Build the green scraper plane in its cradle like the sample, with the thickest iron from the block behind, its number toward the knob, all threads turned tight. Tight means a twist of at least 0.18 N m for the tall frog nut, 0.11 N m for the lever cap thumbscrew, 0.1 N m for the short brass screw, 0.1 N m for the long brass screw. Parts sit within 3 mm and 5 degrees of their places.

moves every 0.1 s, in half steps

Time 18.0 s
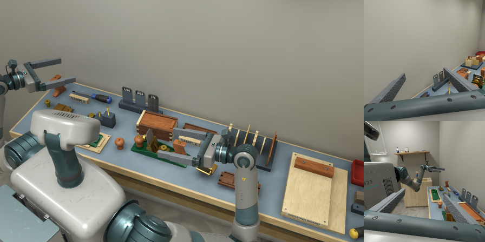C546 R495728450406514532535521591128e561792384 L394727540580516557558501419128e322793472

R500498497 L500498497500500500460
R515502497495508496500 L527504504495500503460
R538504494488520493500 L568512514487498510460
R562508493482530488500 L609518518479498517488
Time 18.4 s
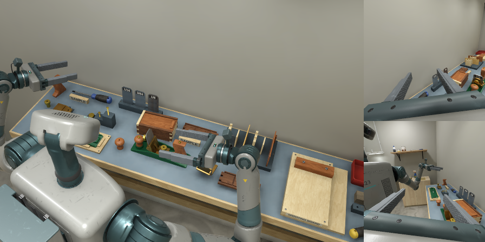C546 R498729449409517537540524588128e563791382 L400728542580520557558499419080e321791474

R574510490478536485500 L631520512477498520500
R576510492477538484500 L634518502475496521500
R572510491477538484500 L629516493477496520500
R565508493480534487500 L612512487479496517500
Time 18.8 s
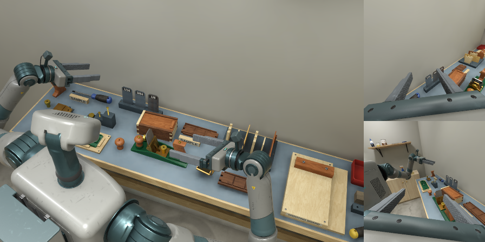C546 R509731449419529551558529576128e572782370 L419731543576535555560496420081e316772490

R550506492485526490500 L587508485484496513500
R538504494489518491500 L562506486488498508500
R528504494492514494500 L548502485492498507500
R524502496492514494500 L542502485492500507500
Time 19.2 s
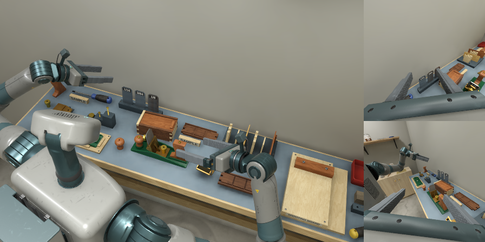C546 R517732448428538558569532565128e577777363 L433733541572545553562493422081e315752500

R524502496492512494500 L540500486492498507500
R525502494492512494500 L538500487492498507500
R528504494492514494500 L542502485492498507500e563498558
R531504494491516495500 L549502483491498505500e597532570
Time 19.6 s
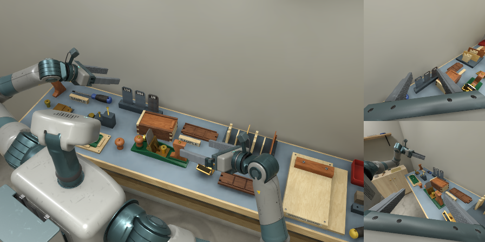C546 R521733447434543562575532558128e579773359 L439733539570550552563492423081e318742507

R533504493489516494500 L556502481489500507500e624550579
R535504495489516494500 L559500481491500508500e634542576
R539506493489520491500 L569500478490498510500
R552506490486526489500 L588502470486496512500
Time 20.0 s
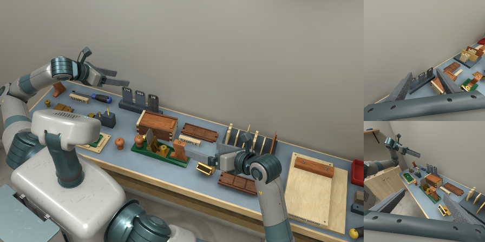C546 R527734447442549565582533548128e581769355 L450734536567556549564490424081e338749519

R564508487482532488500e520452465 L608502464483496515500e678472578
R575508486480538487500 L623502458481496518500e675434573
R581510485478540485500 L629502454478496521500e659402561
R581508485481542485500 L626502448478494521500e649388547
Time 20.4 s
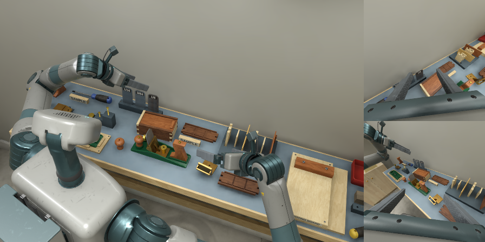C546 R539735445460561569592530526128e584761348 L470735530559568544567488427081e367742531

R582508484484544485500 L623502439477494520500e637380533
R582506484488546486500 L621504433477494520500e639374519
R584506485491546485500 L616504426475494521500e631372505
R582504487494546485500 L612504418476492524500e634368492
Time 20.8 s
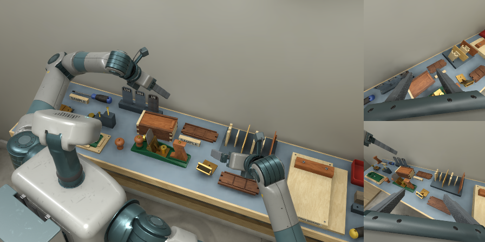C546 R553737443484568572597524500128e586753341 L490736519548580536571488431081e390721536

R582504487494548485500 L607504411476492524500e639386480
R581504485496548486500 L602504408476490524500e640398469
R579504484497548485500 L599502402476490524500e643418458
R581504482497548485500 L597502401474490523500e641430449
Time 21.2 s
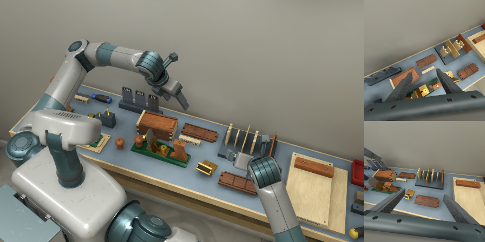C546 R567738440508570571595516473128e586748336 L507736504534590527577490437081e413703531

R581502482498548486500 L595504397477490522500e634434441
R579502481498548486500 L592510397477490522500e635452434
R579500481498548486500 L590520398477490522500e635476431
R577500480497546485500e505470497 L581540398476492524500
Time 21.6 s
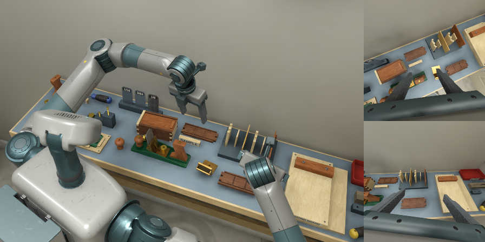C546 R580739437532569564585508448128e587746335 L522739487520597516582493443081e436694521

R577500480496546486500e507466498 L570560403477492522500
R577502480496548486500e509460495 L551586410480492522500
R569500481497544488500e508472506 L535602418482492519500
R547498486497530490500 L519614428485492516500
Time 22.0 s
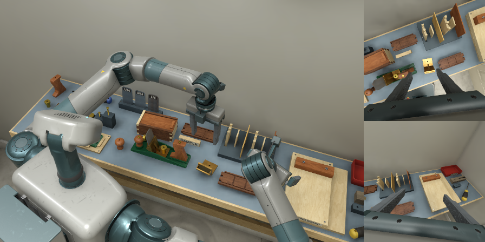C546 R593739434552568552570501428128e588740335 L531753473506600505585497447081e453700511

L510618439486494514500
L504610457491496511500
L502590471495498506500
R496498499 L498556486
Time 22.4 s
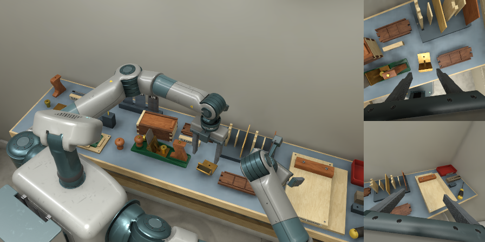C546 R595739434555567549567500426128e589739336 L533769466500600501586500449081e459711508

hold
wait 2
L498498499
hold
hold
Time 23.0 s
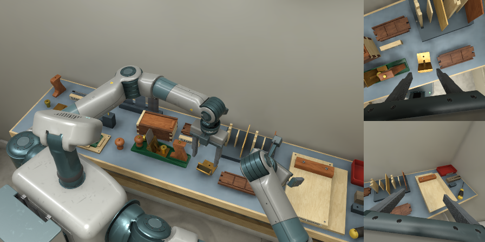C546 R595739434555567550567500426128e588739336 L533772465500600500586500450081e460713508

hold
R493496499 L496496499
hold
hold
hold
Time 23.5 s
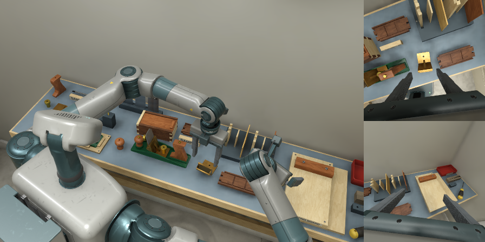C546 R594739434555567549567500426128e589739336 L533772465500600500586500449081e459713508

R497496500
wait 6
L496502499
L497528498
L498556496
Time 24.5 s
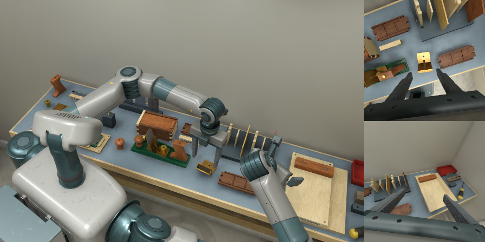C546 R594739434555567550567500426128e589739336 L532774465500600500586500449081e459714508

L499570494
L499568494
L498554496
L497540498
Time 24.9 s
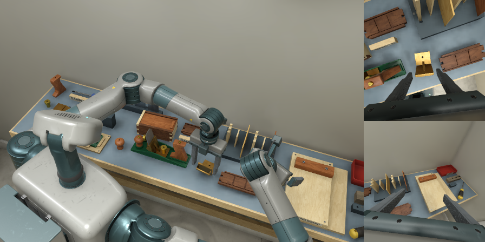C546 R595739434555567549567500426128e589739336 L533785464500600500586500449081e460721508

L497524498
hold
hold
L497500500500500500460
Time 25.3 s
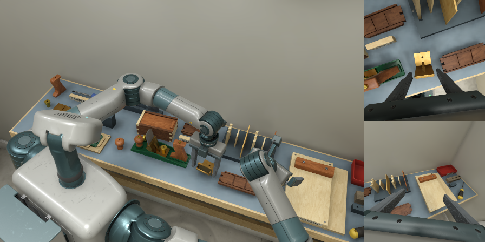C546 R594739434555567550567500426128e589739336 L533787464500600500586500449081e460723508

L497498500500500500460
L497498500500500500460
L497498500500500500490
L497498500500500500490
L497498500500500500490
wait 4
L492458501
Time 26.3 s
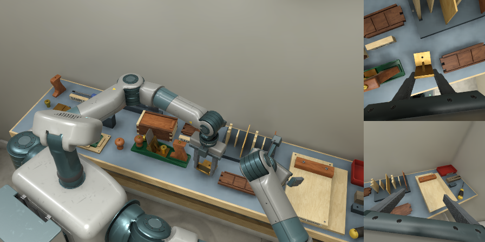C546 R594739434555567550567500426128e589739337 L533788464500600500586500449059e460723508

L485418503500502500500
L473378509500506500500
L457362512500512500500
L443360516500514500500
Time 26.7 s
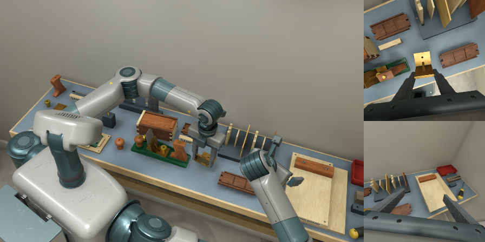C546 R595739434555567550567500426128e589739337 L530773466499600500585500447059e457714510

L434362522501518498500e449408526
L420372526500520500500e432400530
L409380530500524500500e420404533
L393400535500528500500e400408538
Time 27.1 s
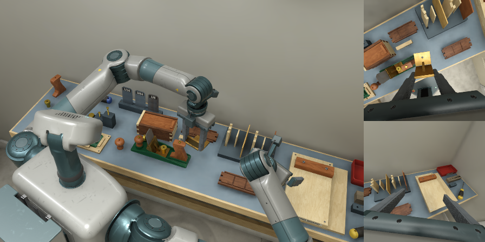C546 R595739434555567550567500426128e589739336 L520754469500600500580500440059e447698515

L379420539500532500500e389430542
L368444543500534500500e382458549
L361464545500536500500
L357480547500538500500
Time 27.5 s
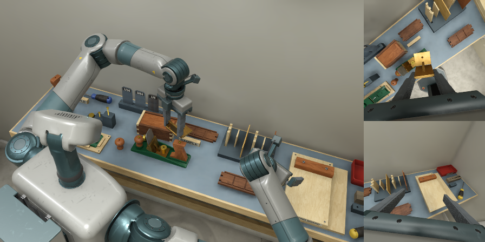C546 R594739434555567550567500426128e589739336 L501742475500600500568500427059e428690523

L356492549502538501500e361494543
L353498549502538501500e354494535
L354498548502538501500e351502529
L353496546500538500500e349520525
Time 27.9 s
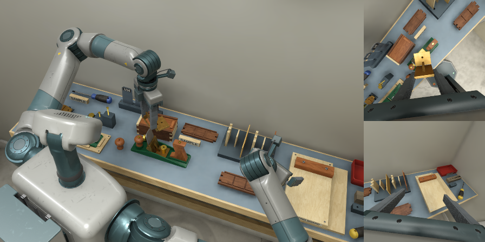C546 R594739434555567550567500426128e588739336 L476741485500600500549500413059e405689529

L354496548500538500500e350528518
L354498548499538502500
L355498550500538503500e339524499
L354498548502538501500e335520486
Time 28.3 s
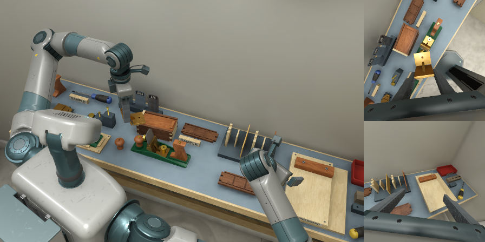C546 R594739434555567550567500426128e588739336 L453741493500600500529500404059e380694532

L354498548500538500500e331524475
L356498546500538500500e336538468
L354498548500538500500e343546459
L357504547500538500500e345552450
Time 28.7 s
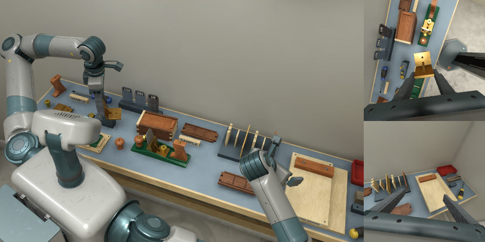C546 R594739434555567550567500426128e588739336 L430741501500600500508500400059e353699527

L357512547500538500500e351556440
L361528545502538501500e357560432
L365544543502536501500e360562422
L379568539502532501500
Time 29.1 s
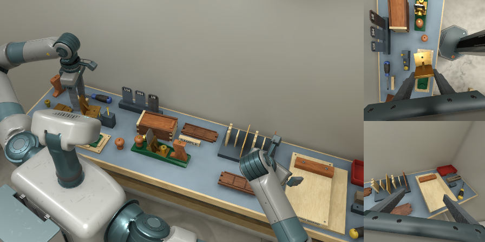C546 R594739434555567550567500426128e588739336 L407745509500600500486500401059e329708517

L391588533500528500500
L405604529500526500500
L418612526500522500500
L435608520500518500500
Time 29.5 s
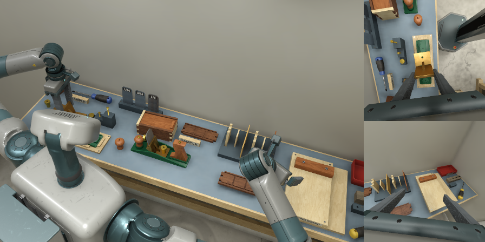C546 R594739434555567550567500426128e588739336 L391761514500600499471499404059e310717502

L452596513502512501500
L472564506
hold
hold
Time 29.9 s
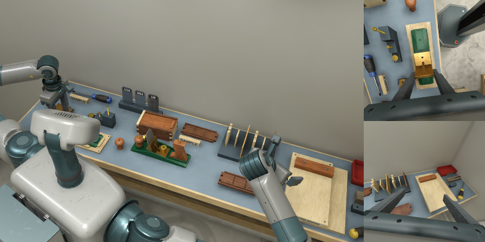C546 R594739434555567549567500426128e588739336 L385774516499600500466500406059e304719495

L500498497
hold
L500496497500500497500
hold
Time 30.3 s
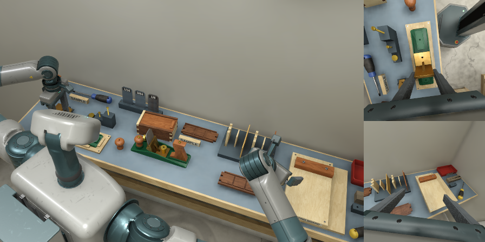C546 R594739434555567549567500426128e588739336 L385774516500600500466500406059e304719495

hold
hold
L501498498497500500500
L503502500492500504500
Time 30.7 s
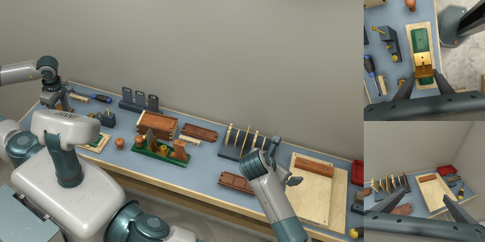C546 R594739434555567549567500426128e588739336 L385774516500600499466499406059e303719494

L503504500488502506500
L503506500
L501508498
hold
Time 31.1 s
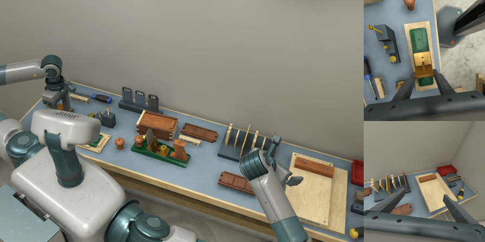C546 R594739434555567549567500426128e588739336 L385776517497600494466494406059e306720497

L501500498
L502498501
L502496504
L502496504501500498500
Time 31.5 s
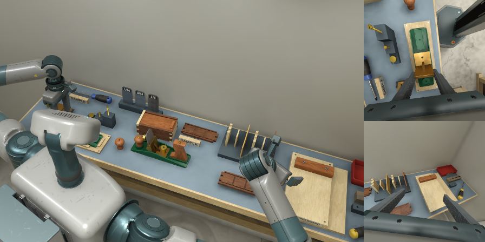C546 R594739434555567549567500426128e588739336 L385777517497600494466494406059e306720498

L500496500504500498500
L500498497508498496500
L500500497512498494500
L498502496
